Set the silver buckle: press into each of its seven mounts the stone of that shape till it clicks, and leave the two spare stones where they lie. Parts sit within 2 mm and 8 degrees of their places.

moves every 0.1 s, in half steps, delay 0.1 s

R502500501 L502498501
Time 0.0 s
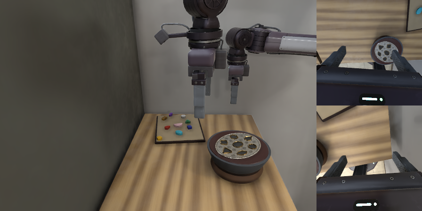C526 R569588439500600500532500595110e655544419 L523556361500600500532500595110e548460297

B503502504
B512508515
R501498498 B524516530
L494504494 B533522541
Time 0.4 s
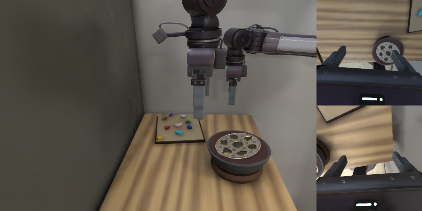C526 R564588436500600500529500596110e651544418 L521555357500600500529501596110e547460294

B538526548
B538527549
B535524544
B528519536
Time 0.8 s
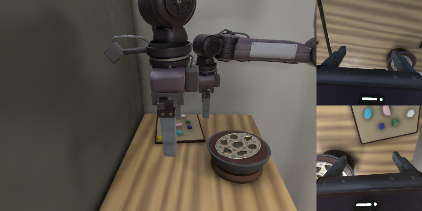C526 R531589413501600500514500599110e621544410 L501557327501600500513500599110e539460270

B517512523
B505505509
hold
hold
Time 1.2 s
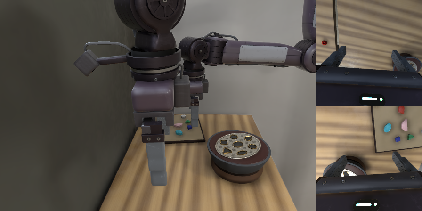C526 R526588407500600500509500600110e615544406 L499556320500600500509500600110e538460263

hold
hold
hold
hold
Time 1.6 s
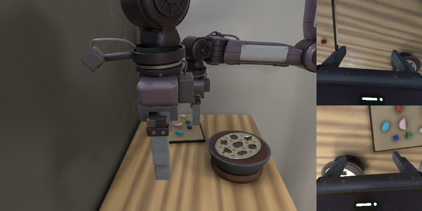C526 R526588407500600500509500600110e614544407 L499556320500600500509500600110e538460264

hold
hold
hold
R489504508500500500460
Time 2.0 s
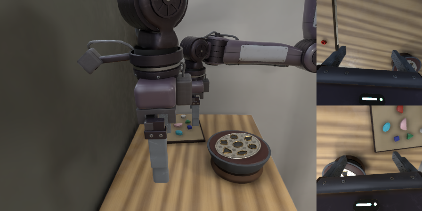C526 R526588407500600500509500600110e614544407 L499556320500600500509500600110e538460263

R469510511500500500460
R450516517500500500460
R434522522
R424530528
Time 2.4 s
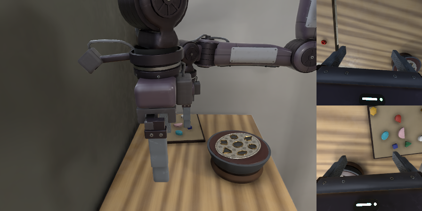C526 R518591409501600500509500600108e608544408 L499556320500600500509500600110e538460264

R419536529499498502460
R427542527499498502460
R440546523501500503460
R462546516501500503468
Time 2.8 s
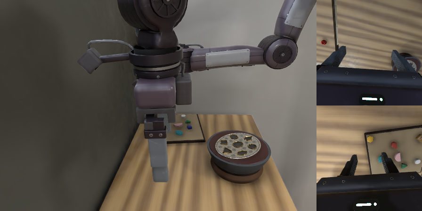C526 R499601416501600500509500600043e588540417 L499556320500600500509500600110e538460263

R482540508
R495530504
R500520500500498500500
hold
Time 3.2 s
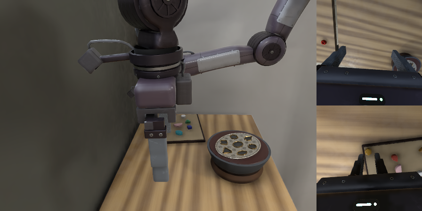C526 R496608417500600500508500600025e585539419 L499556320500600500509500600110e538460263

hold
hold
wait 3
R504498500
hold
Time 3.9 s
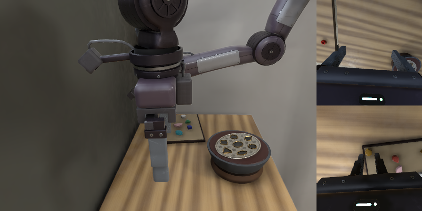C526 R496609417501600500508500600025e584539419 L499556320500600500509500600110e538460263

R504498500
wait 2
R500500500
R497504501
R497510501
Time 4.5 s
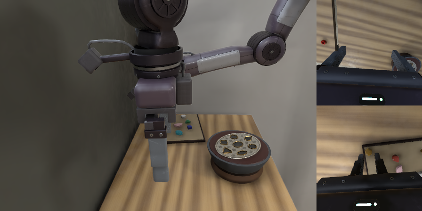C526 R496609417501600500508500600025e584539419 L499556320500600500509500600110e538460263

R497514501
R500514500
R502514501
R502510501
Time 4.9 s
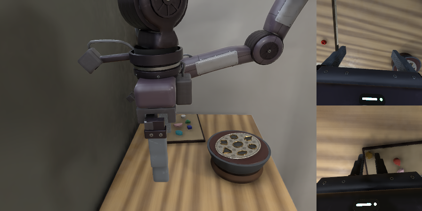C526 R495612417501600500508500600025e583538420 L499556320500600500509500600110e538460263

R502506501
hold
hold
R504498502499500502474
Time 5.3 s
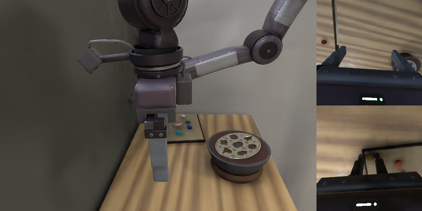C526 R495614417501600500508500600025e582538420 L499556320500600500509500600110e538460263

hold
hold
hold
hold
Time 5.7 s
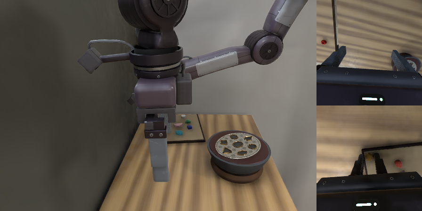C526 R495614417500600500508500600017e583538420 L499556320500600500509500600110e538460263

hold
hold
R503498499
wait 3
R502484501
R505466498500502500500
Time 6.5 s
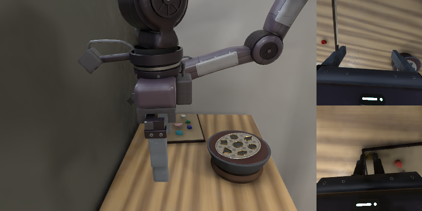C526 R495614417500600500508500600017e583538420 L499556320500600500509500600110e538460263

R518446492500504500500
R534434482500508500500
R554434475501512498500
R572440468501514498500
